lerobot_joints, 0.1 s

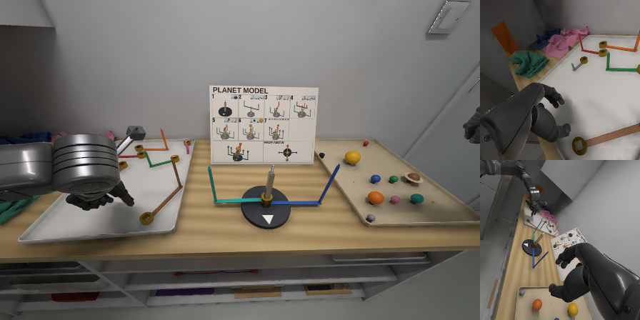R joints 16 103 31 73 146 -94 -55, 433 -466 1045, 16 27 -95, 47 82 31, 42, tips 15 18 124, 24 75 125, 6 75 125, -10 40 66, -21 39 60. L joints 137 48 -112 119 73 -100 137, 535 262 834, 19 -8 -98, -39 -92 0, 42, tips 15 -18 124, 24 -76 126, 6 -76 125, -10 -40 66, -21 -40 59. Torso joints 102. Base. Head -6 20. Camera 244 -10 1175, 79 -9 -61, -9 -100 3
{"right_j1.pos": 15.6, "right_j2.pos": 102.9, "right_j3.pos": 31.4, "right_j4.pos": 73.2, "right_j5.pos": 146.4, "right_j6.pos": -94.4, "right_j7.pos": -54.6, "right_grip.pos": 44, "right_thumb_x.pos": 15.0, "right_thumb_y.pos": 18.0, "right_thumb_z.pos": 124.4, "right_index_x.pos": 23.6, "right_index_y.pos": 75.3, "right_index_z.pos": 125.4, "right_middle_x.pos": 6.0, "right_middle_y.pos": 74.8, "right_middle_z.pos": 125.3, "right_ring_x.pos": -9.7, "right_ring_y.pos": 40.2, "right_ring_z.pos": 66.2, "right_little_x.pos": -21.4, "right_little_y.pos": 39.0, "right_little_z.pos": 59.7, "left_j1.pos": 136.8, "left_j2.pos": 48.0, "left_j3.pos": -112.4, "left_j4.pos": 119.3, "left_j5.pos": 72.7, "left_j6.pos": -99.5, "left_j7.pos": 137.0, "left_grip.pos": 44, "left_thumb_x.pos": 14.8, "left_thumb_y.pos": -18.5, "left_thumb_z.pos": 124.2, "left_index_x.pos": 23.7, "left_index_y.pos": -75.6, "left_index_z.pos": 125.6, "left_middle_x.pos": 6.0, "left_middle_y.pos": -75.9, "left_middle_z.pos": 124.8, "left_ring_x.pos": -10.1, "left_ring_y.pos": -39.8, "left_ring_z.pos": 66.1, "left_little_x.pos": -21.1, "left_little_y.pos": -39.6, "left_little_z.pos": 59.2, "t1.pos": 101.6, "forward.pos": 0.0, "left.pos": 0.0, "turn_left.pos": 0.0, "pan.pos": -5.6, "tilt.pos": 20.2}

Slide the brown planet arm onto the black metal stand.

{"right_j1.pos": 15.5, "right_j2.pos": 102.9, "right_j3.pos": 31.4, "right_j4.pos": 73.2, "right_j5.pos": 146.4, "right_j6.pos": -94.4, "right_j7.pos": -54.6, "right_grip.pos": 44, "right_thumb_x.pos": 15.2, "right_thumb_y.pos": 17.9, "right_thumb_z.pos": 124.4, "right_index_x.pos": 23.6, "right_index_y.pos": 75.4, "right_index_z.pos": 125.4, "right_middle_x.pos": 6.0, "right_middle_y.pos": 75.0, "right_middle_z.pos": 125.4, "right_ring_x.pos": -9.7, "right_ring_y.pos": 40.2, "right_ring_z.pos": 66.8, "right_little_x.pos": -21.2, "right_little_y.pos": 38.9, "right_little_z.pos": 60.0, "left_j1.pos": 136.0, "left_j2.pos": 48.1, "left_j3.pos": -112.7, "left_j4.pos": 119.6, "left_j5.pos": 71.9, "left_j6.pos": -99.1, "left_j7.pos": 137.5, "left_grip.pos": 44, "left_thumb_x.pos": 14.9, "left_thumb_y.pos": -18.7, "left_thumb_z.pos": 124.2, "left_index_x.pos": 24.2, "left_index_y.pos": -75.3, "left_index_z.pos": 125.6, "left_middle_x.pos": 5.4, "left_middle_y.pos": -75.9, "left_middle_z.pos": 124.7, "left_ring_x.pos": -10.1, "left_ring_y.pos": -39.7, "left_ring_z.pos": 66.1, "left_little_x.pos": -21.5, "left_little_y.pos": -39.6, "left_little_z.pos": 58.5, "t1.pos": 101.6, "forward.pos": 0.0, "left.pos": 0.0, "turn_left.pos": 0.0, "pan.pos": -5.7, "tilt.pos": 20.1}
